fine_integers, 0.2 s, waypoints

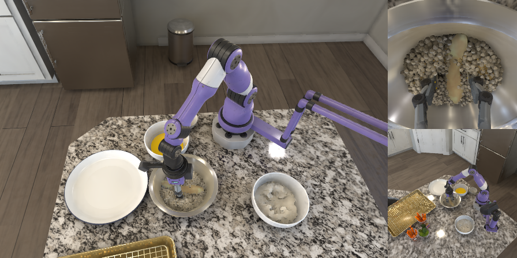R 294 14 944, -8 11 -99, -83 -55 0, 46. Camera 565 249 1688, -50 -37 -79, -64 77 4
29434,1406,94412,-27080,14506,1894,4568

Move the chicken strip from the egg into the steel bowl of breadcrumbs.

29456,1429,94462,-27082,14504,1895,4566
